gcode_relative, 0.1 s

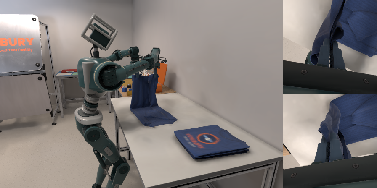R 539 80 289, 0 6 -100, -25 -97 -6, 4. L 376 93 303, 14 5 -99, 11 -99 -4, 4. Base. Camera -252 -1251 581, 43 86 -28, 90 -45 -1

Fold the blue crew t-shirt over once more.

T1 G91 G1 X-0.7 Y-4.6 Z1.5 A0.3 B-0.1 C0.1 S0.0
T2 G91 G1 X-0.6 Y-4.6 Z-0.1 A0.4 B-0.1 C0.2 S0.0
